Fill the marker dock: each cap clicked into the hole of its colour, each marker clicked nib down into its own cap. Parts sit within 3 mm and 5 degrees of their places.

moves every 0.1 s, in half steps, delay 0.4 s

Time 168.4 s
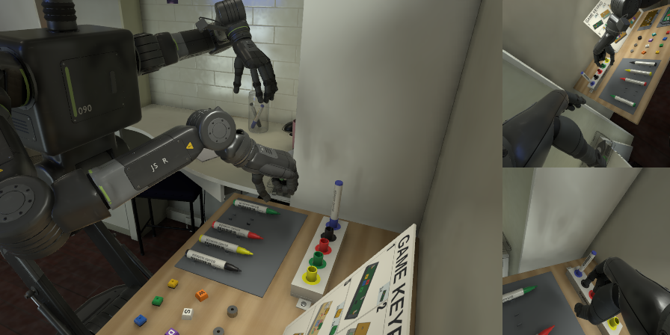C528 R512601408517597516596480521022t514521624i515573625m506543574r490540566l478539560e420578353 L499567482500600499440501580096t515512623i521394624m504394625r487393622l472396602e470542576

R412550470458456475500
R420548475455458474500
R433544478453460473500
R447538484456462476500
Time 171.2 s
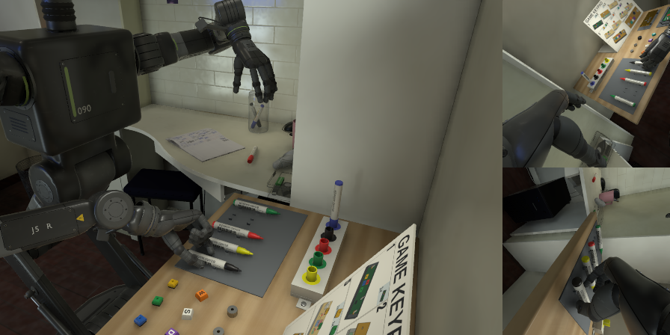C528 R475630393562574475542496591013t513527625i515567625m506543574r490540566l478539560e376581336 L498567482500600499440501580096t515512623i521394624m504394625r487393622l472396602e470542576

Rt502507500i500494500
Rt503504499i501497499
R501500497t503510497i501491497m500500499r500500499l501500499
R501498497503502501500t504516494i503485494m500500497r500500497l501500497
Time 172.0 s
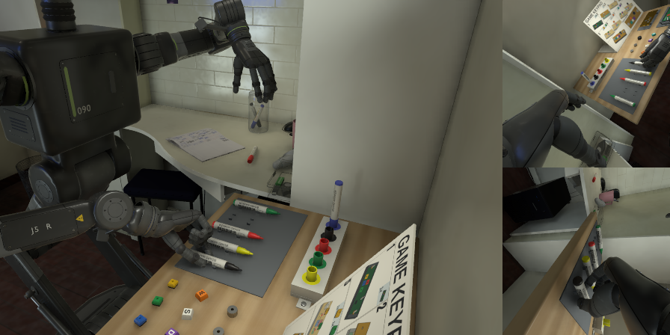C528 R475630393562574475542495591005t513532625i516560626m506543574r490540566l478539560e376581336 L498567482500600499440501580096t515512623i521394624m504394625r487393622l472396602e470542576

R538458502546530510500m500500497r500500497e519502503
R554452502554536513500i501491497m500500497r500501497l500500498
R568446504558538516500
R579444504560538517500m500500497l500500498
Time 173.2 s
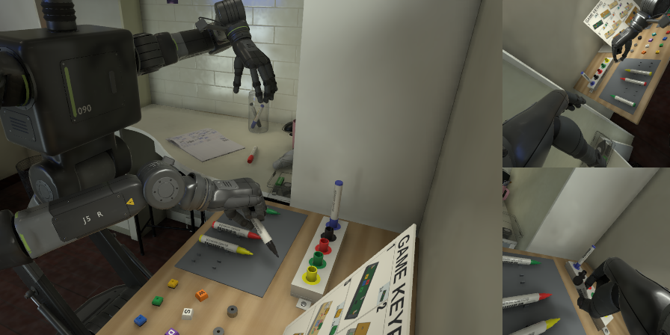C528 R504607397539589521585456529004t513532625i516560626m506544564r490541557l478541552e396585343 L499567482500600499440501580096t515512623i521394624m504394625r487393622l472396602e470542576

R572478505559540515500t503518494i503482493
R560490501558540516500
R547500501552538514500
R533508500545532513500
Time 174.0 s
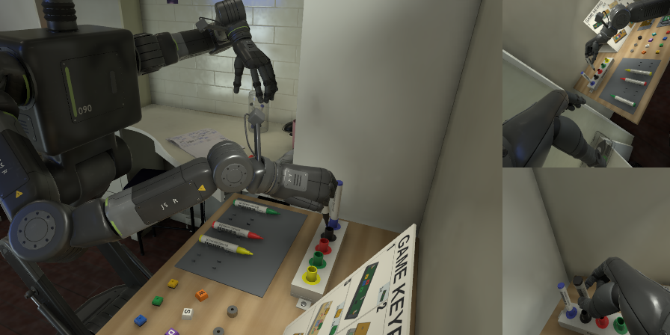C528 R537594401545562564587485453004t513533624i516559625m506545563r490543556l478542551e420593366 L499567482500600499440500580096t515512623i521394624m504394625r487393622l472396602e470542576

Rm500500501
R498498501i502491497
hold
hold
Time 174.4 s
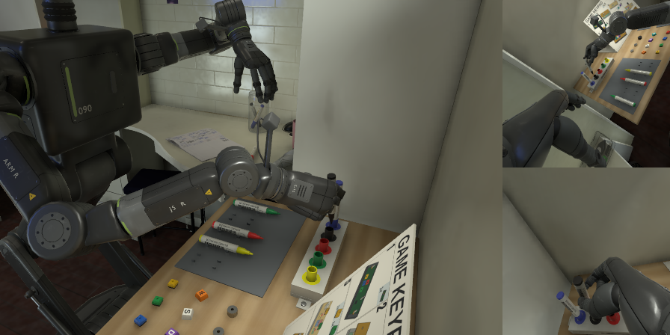C528 R540596402551553568580499440004t513533625i516560626m506545562r490543556l478542551e422597371 L499567482500600499440500580096t515512623i521394624m504394625r487393622l472396602e470542576

hold
hold
hold
R496496500e499496494
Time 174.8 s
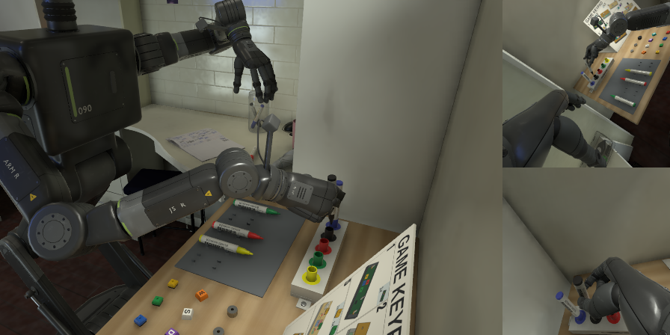C528 R540597402551552568580500440005t513533625i516560626m506545563r490543556l478542551e422597372 L499567482500600499440501580096t515512623i521394624m504394625r487393622l472396602e470542576

hold
hold
R497498497
hold
hold
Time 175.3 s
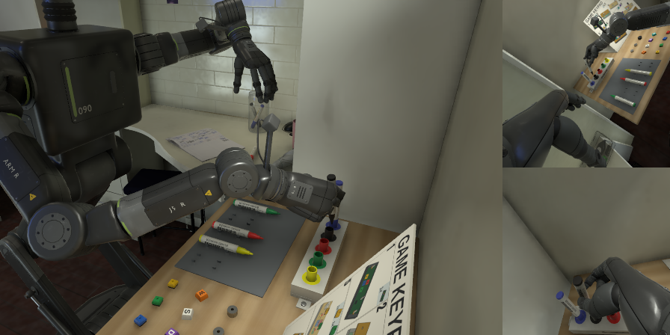C528 R540597402551552568580500440005t513533625i516560626m506545563r490543556l478542551e422597372 L499567482500600499440500580096t515512623i521394624m504394625r487393622l472396602e470542576

R500510500502500504500
R501520502502498505500
R501526502
R500526500
R497524499
R497518499
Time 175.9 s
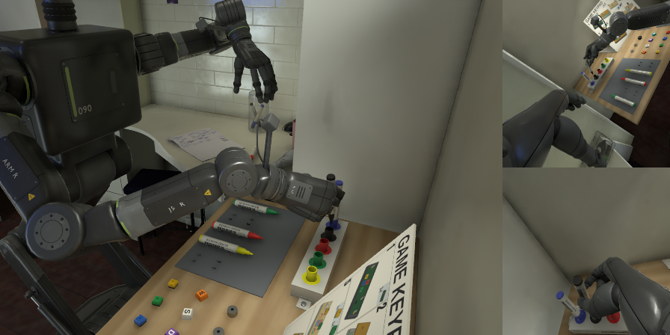C528 R540597402551552568580501440005t513533625i516560626m506545563r490543556l478542551e421597371 L499567482500600499440501580096t515512623i521394624m504394625r487393622l472396602e470542576

R497508499
R497504499
R497500497
hold
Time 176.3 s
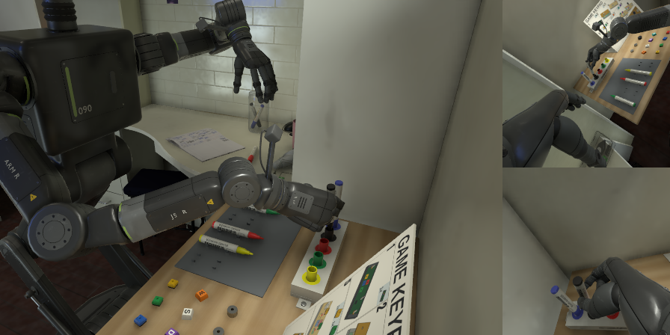C528 R541603402549553569580502441005t513533625i516560626m506545563r490543556l478542551e421598372 L499567482500600499440500580096t515512623i521394624m504394625r487393622l472396602e470542576

R497502497
R497502499499500503500
R502502505489500509500
R510498513481500515500
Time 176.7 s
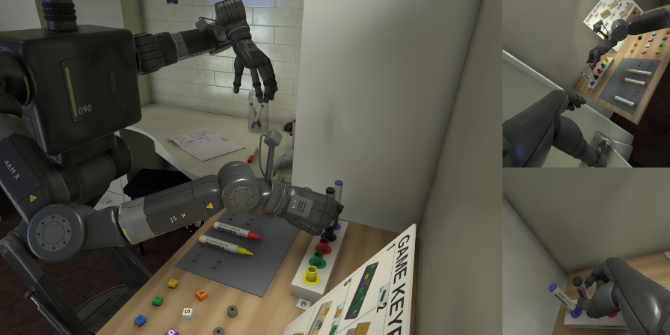C528 R540604402549553569580502441005t513533625i516560626m506545563r490543556l478542551e421598372 L499567482500600499440501580096t515512623i521394624m504394625r487393622l472396602e470542576

R508496512483500512500
R502498504
hold
hold
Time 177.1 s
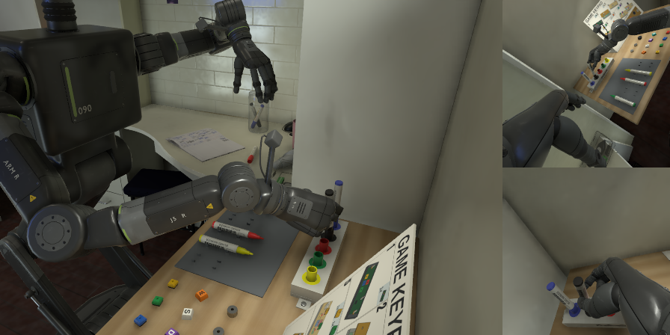C528 R540605402548556568580503441005t513533625i516560626m506545563r490543556l478542551e421598372 L499567482500600499440500580096t515512623i521394624m504394625r487393622l472396602e470542576

hold
R502504504494500505500t501505499i500496499
R506510508488500508500t499500500i500499500
R504506509490500507500t500499500i500501500
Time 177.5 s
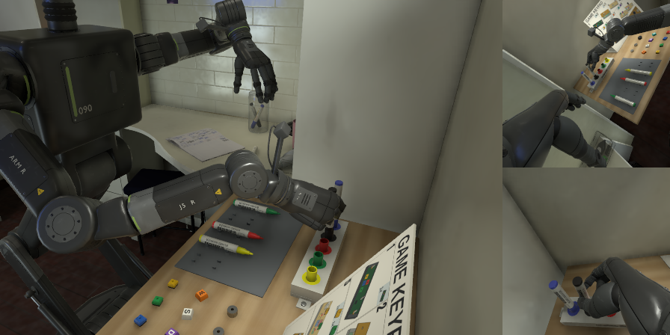C528 R542606404545563563580503440005t513533625i516560626m506545563r490543556l478542551e424595373 L499567482500600499440500580096t515512623i521394624m504394625r487393622l472396602e470542576

R499494503t500498500i500502500
R497468499494502505500t501498500i500502500
R499444498488500508500t501497500i500503500
R499424503484500509500t501493500i499508500m500500502r500500503l501498502
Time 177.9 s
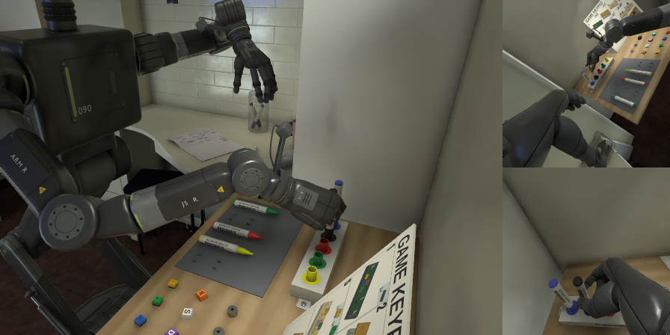C528 R542607404543567561580503440006t513532625i516560626m506545563r490543556l478542551e426594374 L499567482500600499440500580096t515512623i521394624m504394625r487393622l472396602e470542576

R497424503483500512500t501491499i499510499m500499507r500499504l501498503
R488440512479500516500m500499504r500497505l501498506e533446496
R478462519475500518500t501496500m500500506r500498506l500500504
R474484520479500516500t501499500m500500505r500500504l500500503
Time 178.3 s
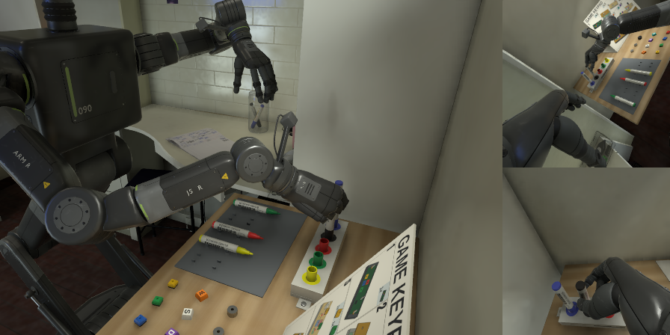C528 R542602404541571557580503440009t513530625i516563626m506545563r490543556l478542551e429591374 L499567482500600499440500580096t515512623i521394624m504394625r487393622l472396602e470542576

R478496519483500512500r500501503l500500502
R487504510m500500503r500500502
Rl500500502
Rm500500501
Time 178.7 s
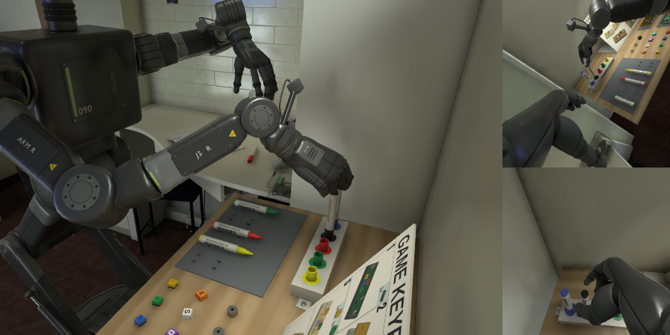C528 R540591406533582546579502439022t514521624i515572625m506544569r490540562l479539556e435581373 L499567482500600499440500580096t515512623i521394624m504394625r487393622l472396602e470542576

Rr500500501
hold
R497500499
R497506499498500501500l501499500
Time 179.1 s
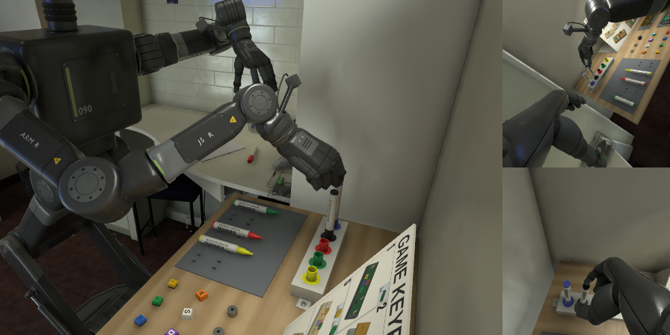C528 R538592409529587540579502439022t515521624i515573625m506544574r490541565l478539558e436579374 L499567482500600499440501580096t515512623i521394624m504394625r487393622l472396602e470542576

R497512497
R497516497500500500500
R497516497
R497518497
R498524496i499501501
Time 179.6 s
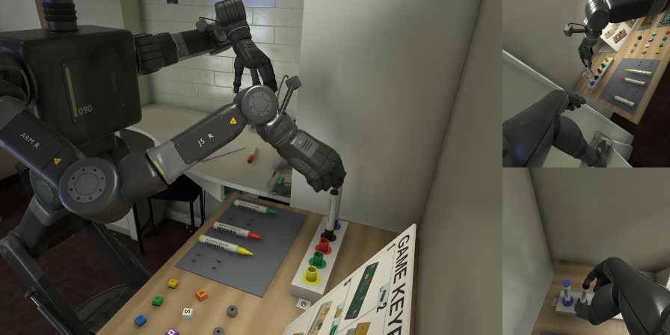C528 R538593408528588539579502439022t515521624i515573625m507544574r490541566l479539559e436580375 L499567482500600499440501580096t515512623i521394624m504394625r487393622l472396602e470542576

R498528496
R498528496
R499528498i497504501
hold
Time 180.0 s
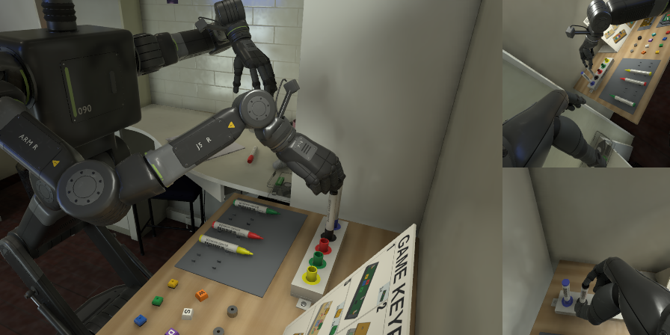C528 R538594408529587539579501439021t515521624i516571624m506544574r490540566l479539559e436581374 L498567482500600499440501580096t515512623i521394624m504394625r487393622l472396602e470542576

Ri497505501
Ri497506502
R499526498
R498520501i497506501
R499512503i497505501
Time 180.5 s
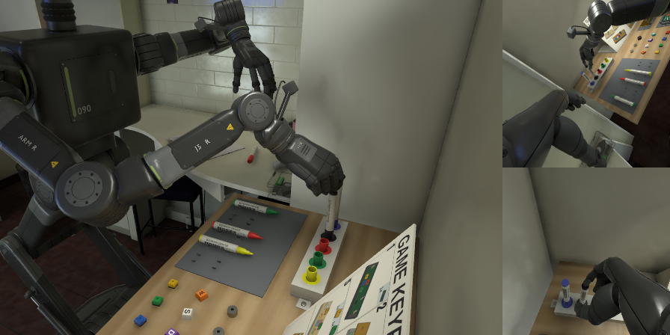C528 R538594408531587539579499439020t515521624i516569625m506544574r490540566l479539559e435582374 L498567483500600499440501580096t515512623i521394624m504394625r487393622l472396602e470542576

R499502503
R499494503
R498490501499498503500
R497488499498494501500i499502500
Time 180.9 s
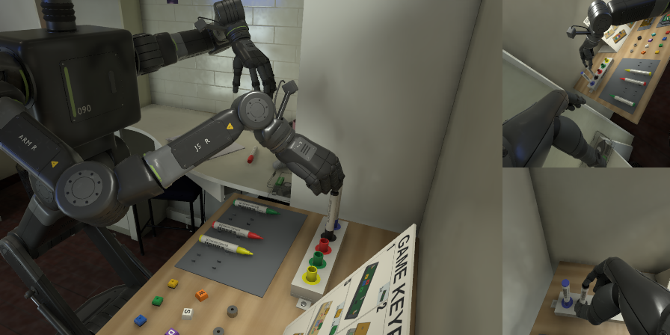C528 R538594408531587539579499439021t515521624i516571626m507544574r490540566l479539559e435581374 L498567483500600499440501580096t515512623i521394624m504394625r487393622l472396602e470542576

R493488499493486499500i501498499
R487488501486478498500i501497499
R478490505476466495500i501497499
R471496509472456495500
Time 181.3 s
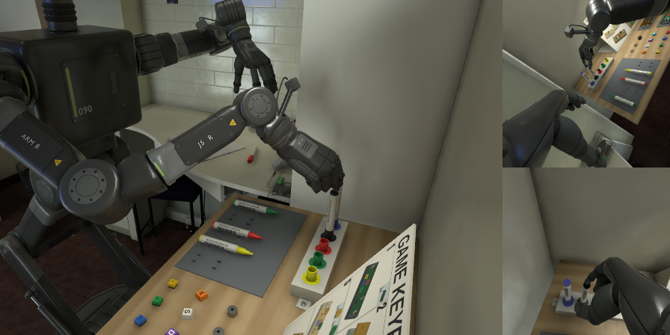C528 R538593409529588539579501439023t515521624i513575627m507544574r490540566l479539559e436580375 L499567482500600499440501580096t515512623i521394624m504394625r487393622l472396602e470542576

R458508510464448494500e476494462
R445520514460442494500e469498457
R430530516456438491500
R421542518458438490500
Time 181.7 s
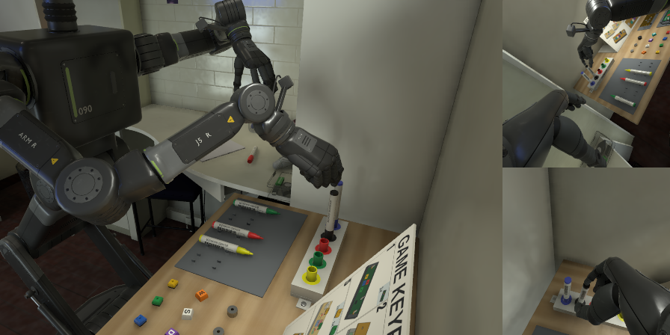C528 R536591409524591534587495452022t515521624i514573626m507544574r490540566l479539559e435579372 L499567482500600499440501580096t515512623i521394624m504394625r487393622l472396602e470542575

R414548519457440488500
R411554521457442487500
R407558522456442485500
R409560521457444482500
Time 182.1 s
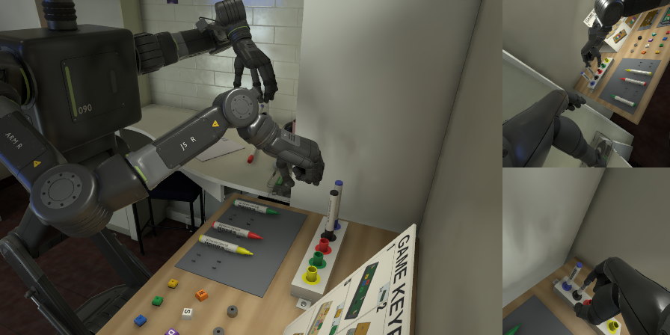C528 R526595411519597516598482491022t515521624i515573625m507544574r490540566l479539559e429579364 L499567482500600499440500580096t515512623i521394624m504394625r487393622l472396602e470542576

R414560519456444480500
R420560517455444479500e449502466
R433554513457448478500
R443548510460452479500
